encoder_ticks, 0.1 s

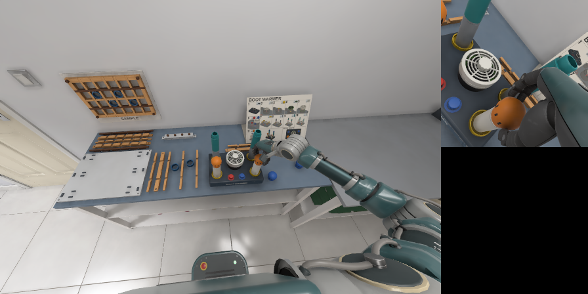R joints 25 62 -42 110 48 -52 22, 507 -237 198, 0 0 -100, 94 34 0, 49, tips 15 14 124, 25 78 125, 6 78 125, -10 42 56, -22 41 51. Torso joints 852. Base. Camera 128 -12 787, 62 -6 -78, -9 -100 0
2329,2754,1574,3303,2594,1461,2301,49,15,14,124,25,78,125,6,78,125,-10,42,56,-22,41,51,852,0,0,2048

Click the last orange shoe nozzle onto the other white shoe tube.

2351,2780,1595,3335,2625,1422,2317,67,15,6,124,24,86,125,6,89,125,-10,41,62,-21,40,56,852,0,0,2048
